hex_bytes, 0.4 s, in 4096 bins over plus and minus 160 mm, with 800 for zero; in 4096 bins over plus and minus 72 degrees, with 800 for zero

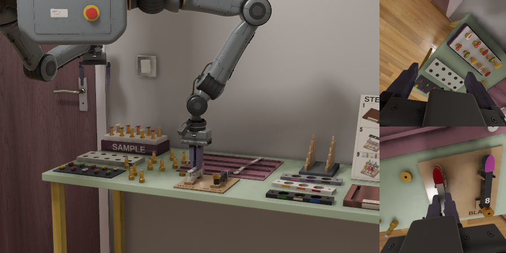R 23 526 2031, 0 100 0, 92 0 -39, 12. L -384 299 2482, 0 100 0, 99 0 13, 94. Base. Camera 582, 0 19 98, 100 0 0

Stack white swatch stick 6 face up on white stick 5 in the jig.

800801849800800800EAD800800800800800800000800800800
